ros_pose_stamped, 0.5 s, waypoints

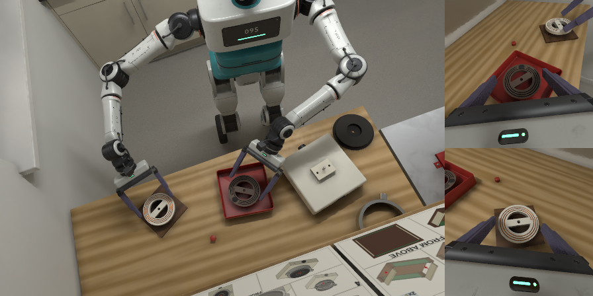R 616 -476 59, 64 28 -72, 39 -92 -1, 128. L 618 -118 74, 50 -58 -64, -76 -66 1, 128. Base. Camera 899 -142 1181, -37 -3 -93, 17 98 -10
right_pose: {position: {x: 0.6156, y: -0.4761, z: 0.0589}, orientation: {x: -0.909, y: -0.185, z: -0.367, w: 0.078}}
right_gripper: {position: 0.1277}
left_pose: {position: {x: 0.6185, y: -0.1183, z: 0.0743}, orientation: {x: 0.826, y: -0.374, z: 0.382, w: 0.180}}
left_gripper: {position: 0.1280}
base: {forward: 0.0000, left: 0.0000, turn_left: 0.000}

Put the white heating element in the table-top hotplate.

right_pose: {position: {x: 0.6370, y: -0.4663, z: 0.0405}, orientation: {x: -0.909, y: -0.186, z: -0.366, w: 0.074}}
right_gripper: {position: 0.0877}
left_pose: {position: {x: 0.5854, y: -0.0135, z: 0.1189}, orientation: {x: 0.882, y: -0.337, z: 0.297, w: 0.141}}
left_gripper: {position: 0.0819}
